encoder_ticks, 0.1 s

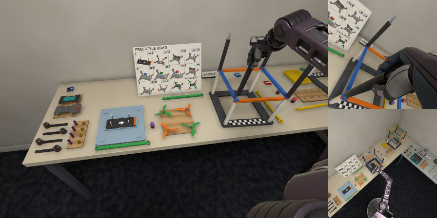R joints 103 80 -96 75 73 -64 28, 497 -557 1142, 1 -2 -100, 86 -50 1, 13, tips 12 26 104, 20 51 105, 5 51 105, -8 36 47, -17 33 44. Torso joints 759. Base. Head -23 47. Camera 124 -35 1480, 63 -26 -73, -39 -92 0
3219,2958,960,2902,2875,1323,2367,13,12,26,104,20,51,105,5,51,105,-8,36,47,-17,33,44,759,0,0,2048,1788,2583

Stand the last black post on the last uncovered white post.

3198,2965,952,2917,2860,1348,2387,0,14,39,100,19,44,102,5,45,103,-8,36,47,-17,34,44,759,0,0,2048,1788,2585
